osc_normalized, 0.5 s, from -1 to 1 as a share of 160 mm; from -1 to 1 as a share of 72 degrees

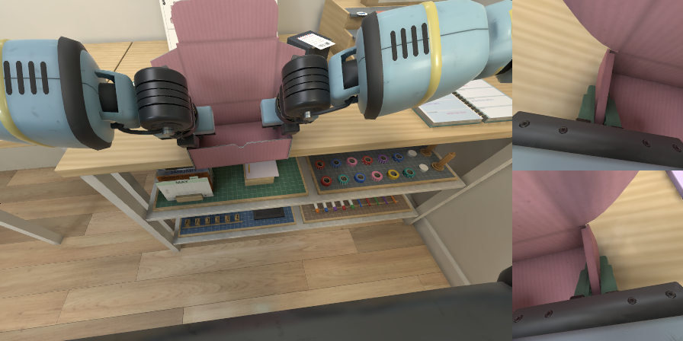R 618 -111 825, 58 2 -81, 4 -100 1, 10. L 605 99 824, 58 3 -82, 3 -100 -1, 9. Base. Camera 227 -9 1161, 59 -7 -80, -11 -99 0

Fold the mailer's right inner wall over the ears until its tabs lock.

[0.260, 0.319, 0.006, 0.003, 0.002, -0.026, 1.00, 0.303, 0.313, 0.000, -0.001, 0.001, -0.023, 1.00, 0.000, 0.000, 0.000]
